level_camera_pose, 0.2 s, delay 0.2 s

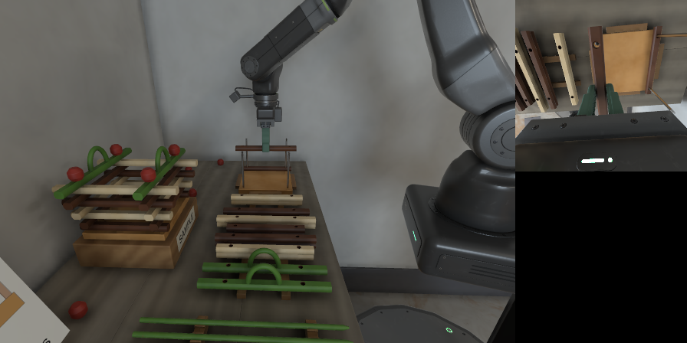R 22 243 738, 0 100 0, 5 0 100, 17. Base. Camera 397, -1 40 92, 100 1 0
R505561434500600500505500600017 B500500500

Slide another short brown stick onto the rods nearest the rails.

R505571434500600500505500600010
